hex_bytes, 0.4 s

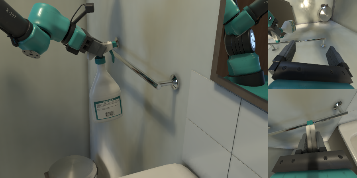R -98 302 995, 82 50 29, 32 2 -95, 24. L -175 153 1186, 0 100 0, -15 0 99, 94. Camera 1450, 1 40 92, 100 -3 0

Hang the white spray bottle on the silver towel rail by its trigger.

8E555A9898C283076BFDE800800800800800800000
